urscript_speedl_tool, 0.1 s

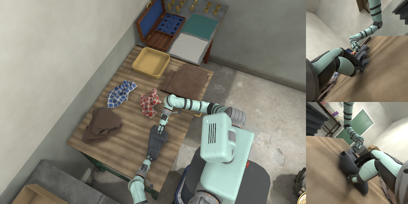R -13 1325 551, -21 88 -43, -39 -48 -78, 36, tips 13 16 104, 18 67 106, 3 61 106. L -85 1335 364, 19 82 55, -27 58 -77, 0, tips 13 -36 103, 17 -46 105, 4 -46 105. Base. Camera 2148, -4 86 50, 100 5 0

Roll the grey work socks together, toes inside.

speedl(in_tool([-0.001, 0.004, 0.009, -0.06, -0.02, -0.01]), a=5) # right
rq_move(167) # right
set_thumb([0.000, 0.017, -0.001]) # right
set_index([0.000, -0.018, 0.004]) # right
set_middle([0.000, -0.013, 0.004]) # right
speedl(in_tool([0.003, -0.001, -0.003, 0.00, 0.00, 0.00]), a=5) # left
rq_move(248) # left
set_thumb([0.000, 0.000, 0.000]) # left
set_index([0.000, 0.000, 0.000]) # left
set_middle([0.000, 0.000, 0.000]) # left
set_base([0.000, 0.000, 0.00])
